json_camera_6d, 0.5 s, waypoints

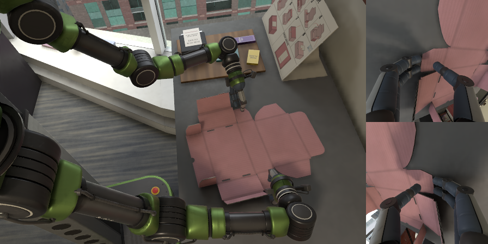R 301 216 971, 5 13 99, 15 98 -14, 23, tips 0 -21 145, 12 20 147, -12 20 146. L 232 -66 1161, 23 82 52, 20 48 -85, 23, tips 0 21 145, 12 -19 147, -12 -20 147. Base. Camera 1789, -11 -53 -84
{"right": {"position": [0.301, 0.216, 0.971], "rotation": [0.987, -0.156, -0.031, 0.151, 0.979, -0.136], "gripper": 0.023, "thumb": [0.000, -0.021, 0.145], "index": [0.012, 0.020, 0.147], "middle": [-0.012, 0.020, 0.146]}, "left": {"position": [0.232, -0.066, 1.161], "rotation": [0.952, -0.302, 0.056, 0.203, 0.481, -0.853], "gripper": 0.023, "thumb": [0.000, 0.021, 0.145], "index": [0.012, -0.019, 0.147], "middle": [-0.012, -0.020, 0.147]}, "base": [0.000, 0.000, 0.000]}

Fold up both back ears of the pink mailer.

{"right": {"position": [0.298, 0.201, 0.969], "rotation": [0.989, -0.143, -0.047, 0.144, 0.989, 0.014], "gripper": 0.014, "thumb": [0.000, -0.021, 0.145], "index": [0.012, 0.020, 0.147], "middle": [-0.012, 0.020, 0.146]}, "left": {"position": [0.233, -0.062, 1.145], "rotation": [0.946, -0.317, 0.072, 0.186, 0.347, -0.919], "gripper": 0.014, "thumb": [0.000, 0.021, 0.146], "index": [0.012, -0.020, 0.147], "middle": [-0.012, -0.019, 0.146]}, "base": [0.000, 0.000, 0.000]}
